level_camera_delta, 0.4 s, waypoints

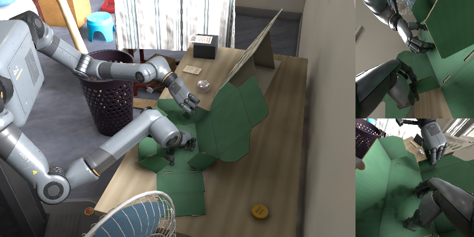R -14 908 884, 1 100 1, 47 -1 88, 70, tips 16 3 123, 27 89 125, 6 88 124, -16 91 121. L 57 847 1055, 71 71 3, -22 17 96, 0, tips 16 -37 107, 24 -50 109, 6 -45 63, -14 -43 57. Base. Camera 926, -1 64 76, 100 2 0

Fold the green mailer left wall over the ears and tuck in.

R500516497499501501498t500502501i500500500m500501500r500500500 L461530499499500531500t505484491i499516487m500500500r500500500 B500500500
